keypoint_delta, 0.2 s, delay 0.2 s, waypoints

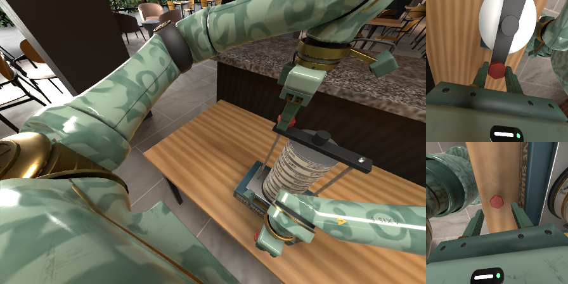R 151 494 79, 0 100 1, 56 -1 83, 60. L 171 210 259, 0 100 0, -62 0 -78, 36. Base. Camera 575, 0 74 67, 100 0 0

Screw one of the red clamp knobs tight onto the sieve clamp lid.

R500500500499500501500501500 L499496502492500533513499465 B500500501
